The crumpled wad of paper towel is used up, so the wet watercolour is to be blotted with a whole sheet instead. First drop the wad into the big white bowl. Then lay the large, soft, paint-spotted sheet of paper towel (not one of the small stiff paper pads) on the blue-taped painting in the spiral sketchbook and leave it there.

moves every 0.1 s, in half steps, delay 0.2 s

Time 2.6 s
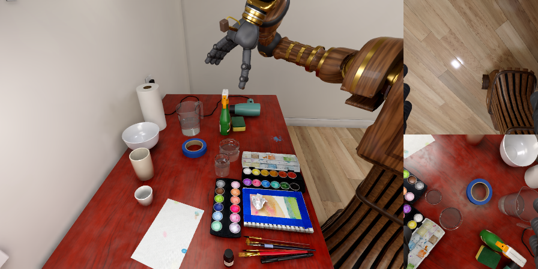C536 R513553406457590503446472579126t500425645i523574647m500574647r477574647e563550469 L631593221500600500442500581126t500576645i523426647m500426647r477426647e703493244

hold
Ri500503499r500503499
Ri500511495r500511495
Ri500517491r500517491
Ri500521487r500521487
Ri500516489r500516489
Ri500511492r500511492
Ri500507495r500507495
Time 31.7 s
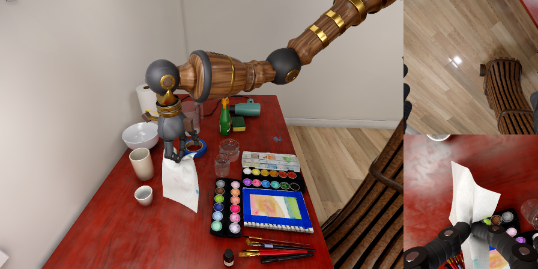C536 R474598358502600499539500592000t500491645i523577645m500508647r477577645e551548392 L631521221500600500442500581126t500576645i523426647m500426647r477426647e703421244

hold
hold
hold
hold
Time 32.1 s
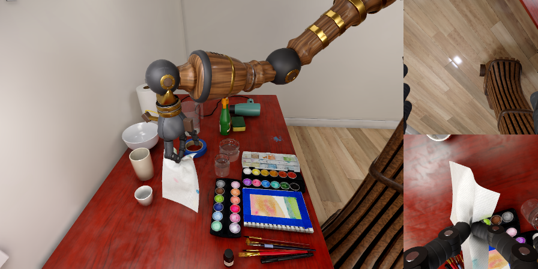C536 R474598358502600499539500592000t500491645i523577645m500508647r477577645e551548392 L631521221500600500442500581126t500576645i523426647m500426647r477426647e703421244

hold
hold
hold
hold
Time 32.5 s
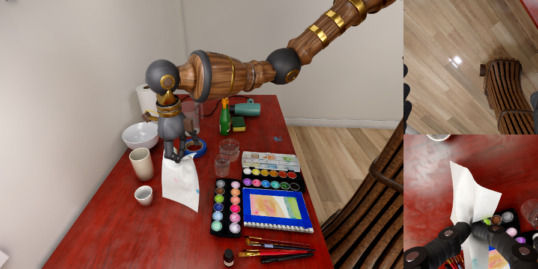C536 R474598358502600499539500592000t500491645i523577645m500508647r477577645e551548392 L631521221500600500442500581126t500576645i523426647m500426647r477426647e703421244

hold
hold
hold
hold
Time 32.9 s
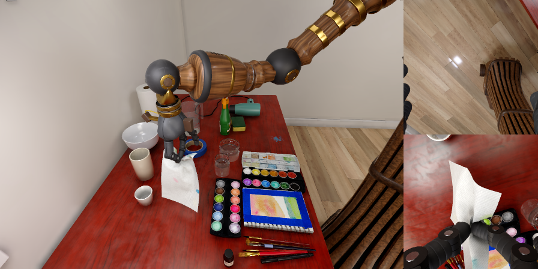C536 R474598358502600499539500592000t500491645i523577645m500508647r477577645e551548392 L631521221500600500442500581126t500576645i523426647m500426647r477426647e703421244

hold
hold
hold
hold
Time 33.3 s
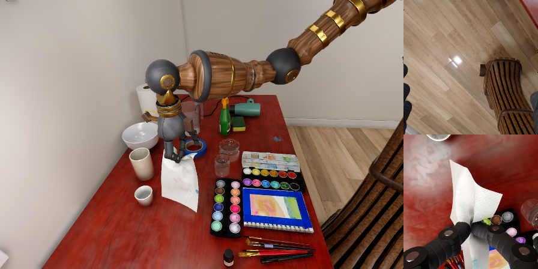C536 R474598358502600499539500592000t500491645i523577645m500508647r477577645e551548392 L631521221500600500442500581126t500576645i523426647m500426647r477426647e703421244

hold
hold
hold
hold
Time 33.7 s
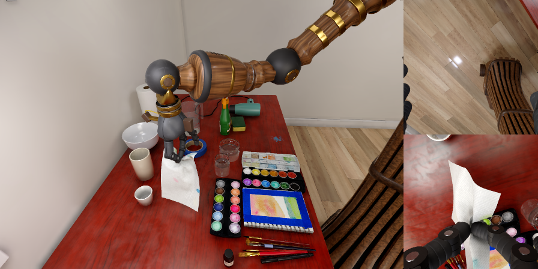C536 R474598358502600499539500592000t500491645i523577645m500508647r477577645e551548392 L631521221500600500442500581126t500576645i523426647m500426647r477426647e703421244

hold
hold
hold
hold
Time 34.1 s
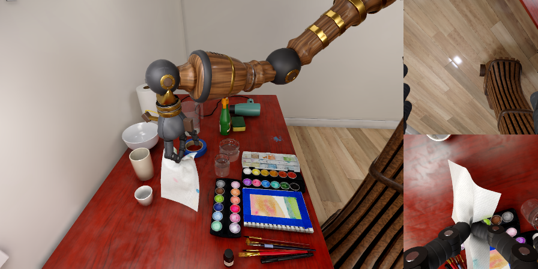C536 R474598358502600499539500592000t500491645i523577645m500508647r477577645e551548392 L631521221500600500442500581126t500576645i523426647m500426647r477426647e703421244

hold
hold
hold
hold
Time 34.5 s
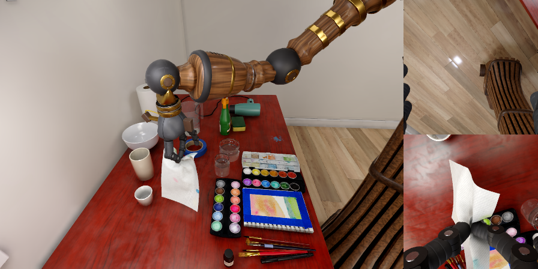C536 R474598358502600499539500592000t500491645i523577645m500508647r477577645e551548392 L631521221500600500442500581126t500576645i523426647m500426647r477426647e703421244

hold
hold
hold
hold
hold
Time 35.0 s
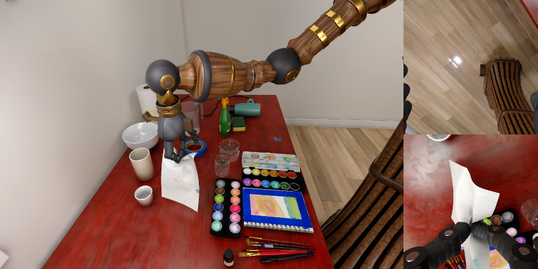C536 R474598358502600499539500592000t500491645i523577645m500508647r477577645e551548392 L631521221500600500442500581126t500576645i523426647m500426647r477426647e703421244

hold
hold
hold
hold
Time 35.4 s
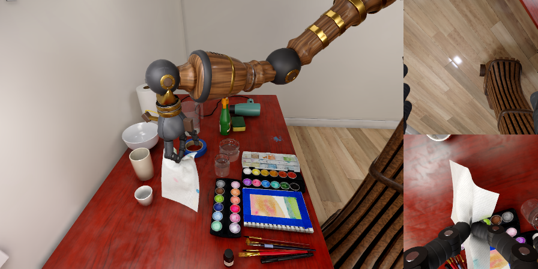C536 R474597358502600499539500592000t500491645i523577645m500508647r477577645e551548392 L631521221500600500442500581126t500576645i523426647m500426647r477426647e703421244

hold
R502498499500502500500
R506498500500506500500
R515496499500512500500
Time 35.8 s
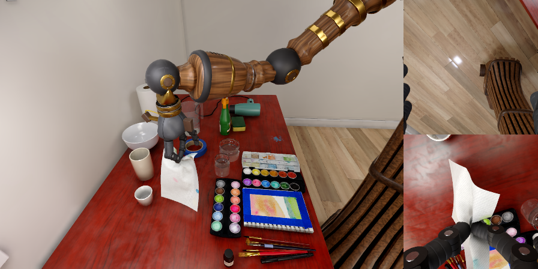C536 R474597358502600499539500592000t500491645i523577645m500508647r477577645e551548392 L631521221500600500442500581126t500576645i523426647m500426647r477426647e703421244

R519494500498518501500
R525494498496522501500
R533496497496528501500
R541496497498536501500
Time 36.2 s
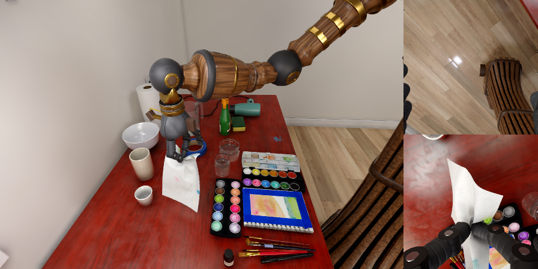C536 R476597358502600499547500588000t500491645i523577645m500508647r477577645e552550394 L631521221500600500442500581126t500576645i523426647m500426647r477426647e703421244

R547496497496542501500
R556498496494546502500
R560500496494548502500
R563500498494548502500
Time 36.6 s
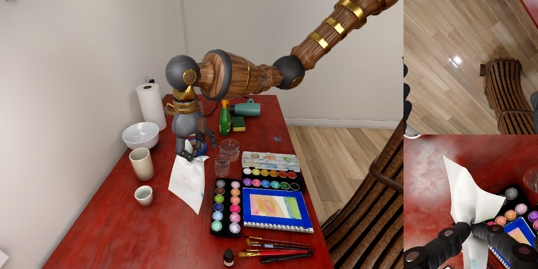C536 R485596357499600496568503573000t500491645i523577645m500508647r477577645e559556400 L631521221500600500442500581126t500576645i523426647m500426647r477426647e703421244

R563500498494550502500
R563500498494550500500
R563500498494550500500
R563500500492550501500
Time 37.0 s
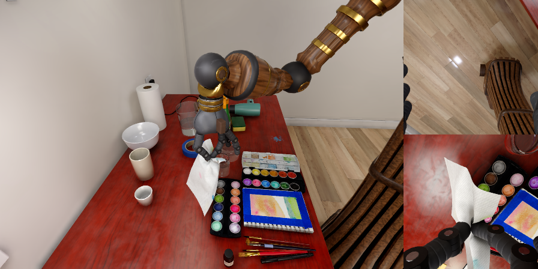C536 R498596356495600493590508543000t500491645i523577645m500508647r477577645e569563407 L631521221500600500442500581126t500576645i523426647m500426647r477426647e703421244

R566500501492548501500
R562498502493546498500
R556498502493542498500
R549500500495536498500
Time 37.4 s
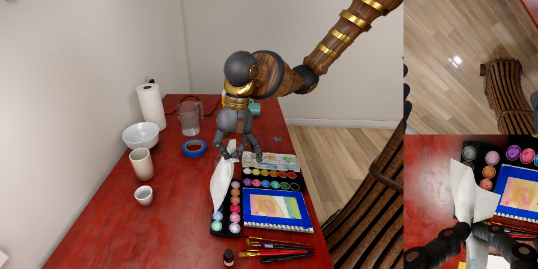C536 R512596355490599490599510506000t500491645i523577645m500508647r477577645e579568414 L631521221500600500442500581126t500576645i523426647m500426647r477426647e703421244

R542502498497530497500
R535514497497520492500
R534528495496508489500
R533536493495500487500
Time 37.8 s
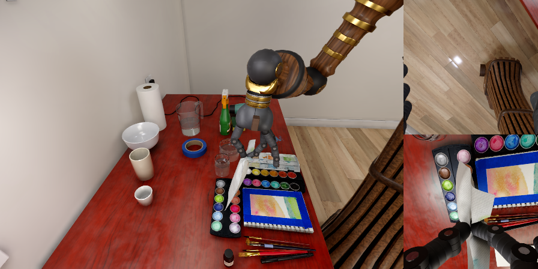C536 R523596355488599489597509477000t500491645i523577645m500508647r477577645e588571417 L632521221500600500442500581126t500576645i523426647m500426647r477426647e703421244

R533538493496498489500
R535536490497498491500
R537536490499498492500
R539534491499500492500
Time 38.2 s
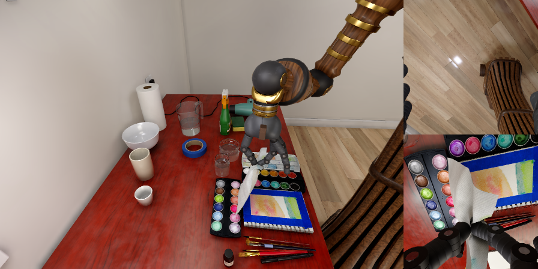C536 R532604354497599486597499474000t500491645i523577645m500508647r477577645e595573416 L631521221500600500442500581126t500576645i523426647m500426647r477426647e703421244

R537532492497500492500
R537534492497498492500
R535536492497498492500
R535536492497500492500
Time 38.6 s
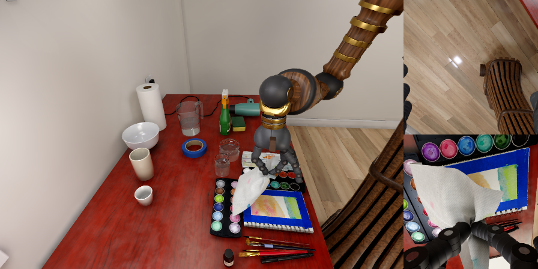C536 R539611352503599485596493474000t500491645i523577645m500508647r477577645e601575414 L632521221500600500442500581126t500576645i523426647m500426647r477426647e703421244

R535536490498500494500
R535538490498498494500
R535538490497498492500
R533538491497498492500
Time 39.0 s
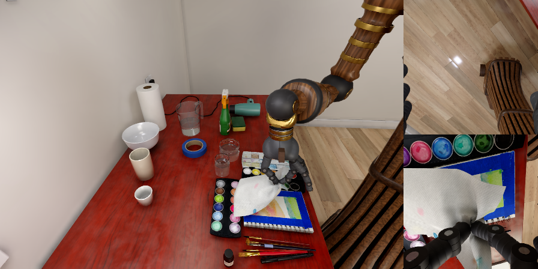C536 R547619349508598483596488475000t500491645i523577645m500508647r477577645e609576412 L631521221500600500442500581126t500576645i523426647m500426647r477426647e703421244

R533538491497500491500
R533538493499500490500
R532538493499498490500
R527532493497498492500
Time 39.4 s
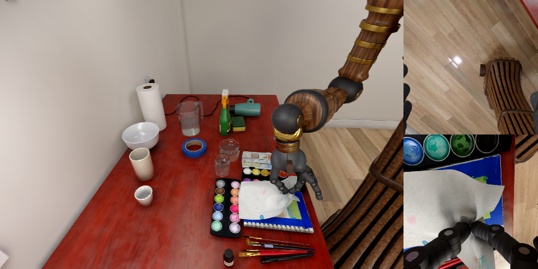C536 R555628347515597482595481477000t500491645i523577645m500508647r477577645e615577410 L632521221500600500442500581126t500576645i523426647m500426647r477426647e703421244

R523528494498500494500
R521524495499500496500
R519522494
R515516495
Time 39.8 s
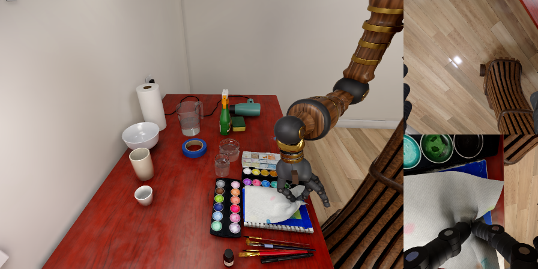C536 R561636346521596481594475478000t500491645i523577645m500508647r477577645e618577408 L631521221500600500442500581126t500576645i523426647m500426647r477426647e703421244

R512512498
hold
hold
R500500500
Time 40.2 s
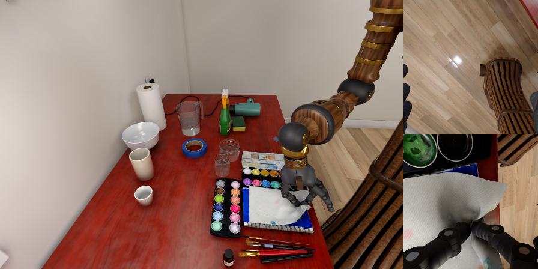C536 R565639344521596480594474478000t500491645i523577645m500508647r477577645e621577406 L632521221500600500442500581126t500576645i523426647m500426647r477426647e703421244

hold
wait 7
Rt500505497i500507497m500491495r500507497
Rt500494499i500516492m500503498r500516492
Rt500487500i500520488m500512499r500520488
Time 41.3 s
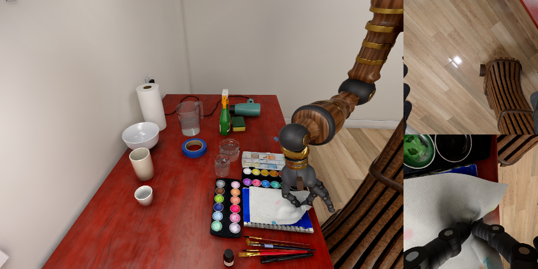C536 R565640344521596480594475478000t500491645i523578645m500508647r477578645e622577406 L631521221500600500442500581126t500576645i523426647m500426647r477426647e703421244

Rt500486501i500516490m500514501r500516490
Ri500511491m500511501r500511491
Rt500495500
Rt500498500i500503497m500501500r500503497
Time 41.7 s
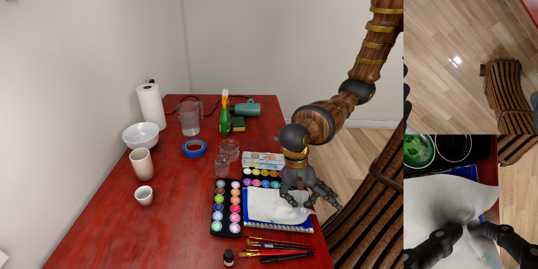C536 R565640344521596480594475478021t500480645i523599633m500519646r477599633e622577406 L631521221500600500442500581126t500576645i523426647m500426647r477426647e703421244

R500498500t500496500i500502498m500503500r500502498
R501488502498500501500t500497500
R499476504495500504500t500496500m500504500
R496464514492500507500t500489500m500511500
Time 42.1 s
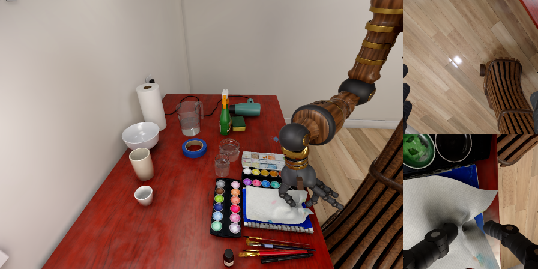C536 R565639344521596480594475478028t500476645i523599633m500522647r477599633e622577406 L631521221500600500442500581126t500576645i523426647m500426647r477426647e703421244

R494452527487500511500t500481500i500503498m500519500r500503498
R488448551484500516500t500475500m500524500
R483448567481500519500t500472500i500504496m500527500r500504496
R485452568480500517500t500470500i500503497m500527500r500503497
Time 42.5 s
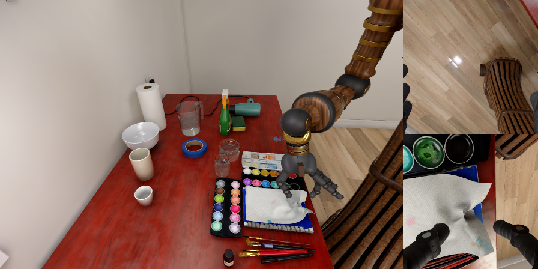C536 R564631349514595473596480480055t500464645i523599633m500536647r477599633e623576415 L631521221500600500442500581126t500576645i523426647m500426647r477426647e703421244

R485456562484500514500t500472499m500526499
R485460554486500513500t500481499m500517499
R486464547487498511500t500489498
R488468544487498511500t500496499
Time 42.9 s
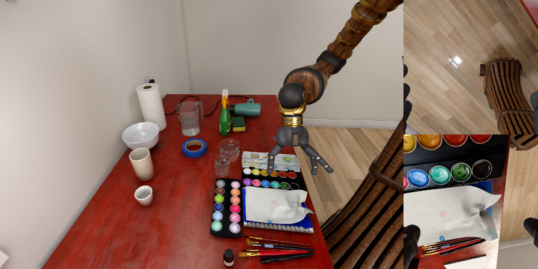C536 R560620363502592461598490481121t500430646i523602629m500570647r477602629e617564446 L632520222500600500442500581126t500576645i523426647m500426647r477426647e703421244

R488474540489500510500
R493480530492500507500
R498486518495500504500
R498494507
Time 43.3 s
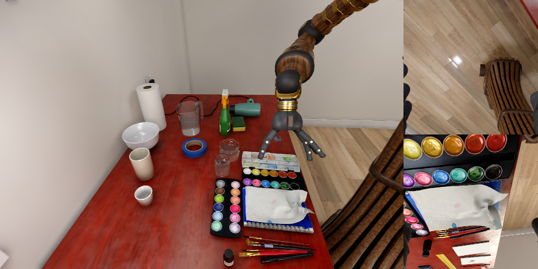C536 R557613373495588453598496483126t500424645i523602629m500574646r477602629e601537471 L631521221500600500442500581126t500576645i523426647m500426647r477426647e703421244

L499500498
R500500500
hold
hold
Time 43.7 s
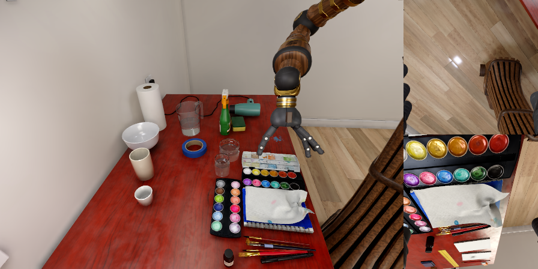C536 R557612373495588452598497482126t500424645i523602629m500574646r477602629e598534473 L631521221500600500442500581126t500576645i523426647m500426647r477426647e703421244

hold
hold
R503498501
hold
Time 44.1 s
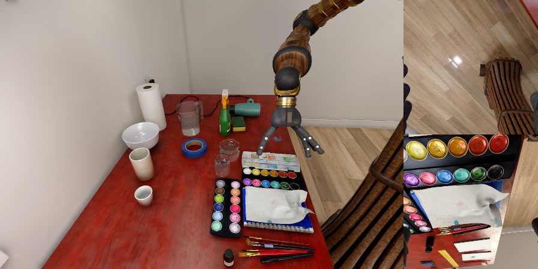C536 R557612374495588452598497483126t500424644i523602629m500574646r477602629e598534473 L631521221500600500442500581126t500576645i523426647m500426647r477426647e703421244

hold
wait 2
R500500500
hold
hold
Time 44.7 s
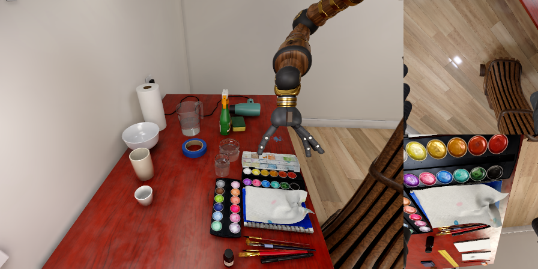C536 R557612374494588452598497483126t500424644i523602629m500574646r477602629e598533473 L631521221500600500442500581126t500576645i523426647m500426647r477426647e703421244

hold
hold
hold
hold
hold
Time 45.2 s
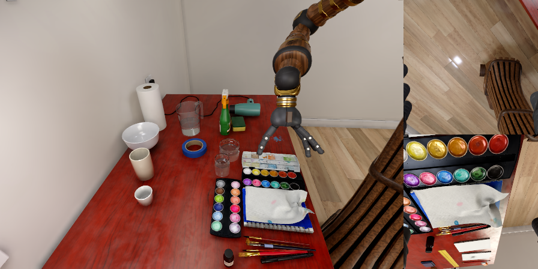C536 R557612374495588453598497482126t500424645i523602629m500574646r477602629e598533473 L631521221500600500442500581126t500576645i523426647m500426647r477426647e703421244

L503500501
L497500499
L496500499
hold
